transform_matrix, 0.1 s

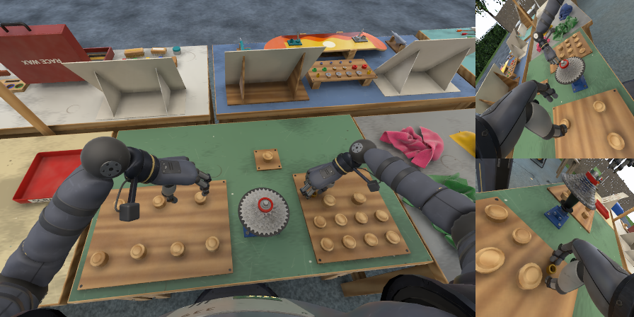R 439 -307 16, 0 0 -100, -19 98 0, 32, tips 15 23 125, 24 70 125, 6 70 125, -10 40 66, -21 39 60. L 367 99 223, 0 0 -100, -29 96 0, 60, tips 15 -9 124, 24 -84 125, 6 -84 125, -10 -41 66, -21 -39 60. Base. Head -5 55. Camera 122 -6 720, 57 -5 -82, -8 -100 0
right matrix: -0.981 -0.193 0.004 0.439 -0.193 0.981 -0.002 -0.307 -0.004 -0.002 -1.000 0.016; gripper: 0.032; thumb: 0.015 0.023 0.125; index: 0.024 0.070 0.125; middle: 0.006 0.070 0.125; ring: -0.010 0.040 0.066; little: -0.021 0.039 0.060
left matrix: -0.959 -0.285 0.002 0.367 -0.285 0.959 0.004 0.099 -0.003 0.003 -1.000 0.223; gripper: 0.060; thumb: 0.015 -0.009 0.124; index: 0.024 -0.084 0.125; middle: 0.006 -0.084 0.125; ring: -0.010 -0.041 0.066; little: -0.021 -0.039 0.060
base: 0.000 0.000 0.000
head: -0.079 0.960

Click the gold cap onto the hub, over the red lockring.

right matrix: -0.981 -0.193 0.004 0.439 -0.193 0.981 -0.002 -0.307 -0.004 -0.003 -1.000 0.016; gripper: 0.024; thumb: 0.015 0.028 0.125; index: 0.024 0.067 0.125; middle: 0.006 0.067 0.125; ring: -0.010 0.040 0.067
left middle: 0.006 -0.084 0.126
